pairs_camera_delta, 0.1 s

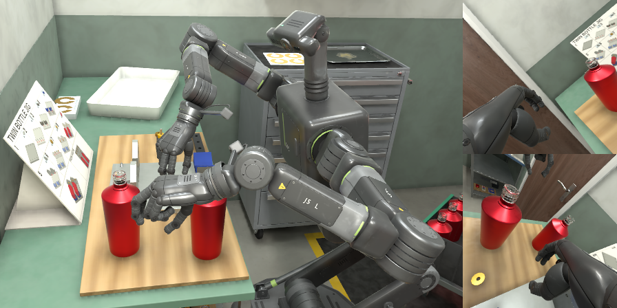R -139 54 1208, -6 89 46, -56 35 -75, 41, tips 15 19 124, 24 75 125, 7 74 125, -10 41 66, -21 39 60. L -143 128 874, -46 79 41, 89 40 24, 40, tips 15 -19 124, 24 -75 126, 7 -74 125, -10 -40 66, -21 -39 59. Base. Camera 762, 5 -89 -46

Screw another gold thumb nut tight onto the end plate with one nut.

R: position x=+41 y=+36 z=+10 rotation rx=+0.1 ry=+2.9 rz=+0.9 grip=+1 thumb thumb_x=+0 thumb_y=+0 thumb_z=+0 index index_x=+0 index_y=+0 index_z=+0 middle middle_x=+0 middle_y=+0 middle_z=+0 ring ring_x=+0 ring_y=+0 ring_z=-1 little little_x=+0 little_y=+0 little_z=+0 | L: position x=+0 y=+0 z=+0 rotation rx=+0.0 ry=+0.0 rz=+0.0 thumb thumb_x=+0 thumb_y=+0 thumb_z=+0 index index_x=+0 index_y=+0 index_z=-1 middle middle_x=+0 middle_y=+0 middle_z=+0 ring ring_x=+0 ring_y=+0 ring_z=-1 little little_x=+1 little_y=+0 little_z=+0 | base forward=+0 left=+0 turn_left=+0.0
